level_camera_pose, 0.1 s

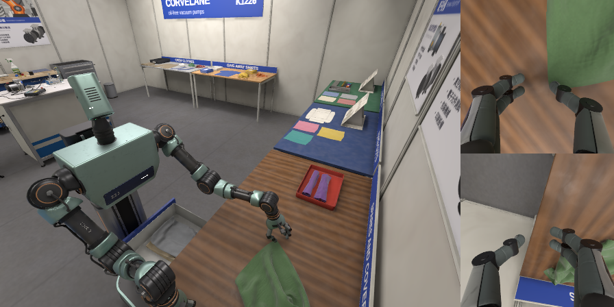R -147 797 236, 23 96 -16, 26 10 96, 40, tips 0 -29 146, 12 28 147, -12 28 147. L 230 890 615, 30 95 -9, -93 27 -26, 39, tips 0 28 146, 12 -28 146, -12 -28 146. Base. Camera 1716, -1 55 84, 100 2 0
R463699309523596484526510596040t500500500i500500500m500500500 L558723404530595491407527474039t500500500i500500500m500500500 B500500500

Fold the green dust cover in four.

L556723407530595492407527474042t500503500
